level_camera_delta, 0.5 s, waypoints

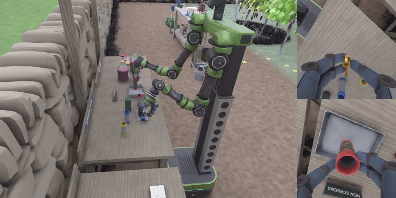R -95 1035 1893, 0 100 0, 52 0 -86, 33, tips 0 -25 145, 12 25 146, -12 25 146. L 37 928 1183, 0 100 0, -78 0 -63, 5, tips 0 14 144, 12 -9 146, -12 -8 146. Base. Camera 2016, 2 56 83, 100 -4 0

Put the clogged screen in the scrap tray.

R500540500500500500485t500512496i500491498m500489497 L500500500500500500495t500489495i500514493m500507497 B500500500
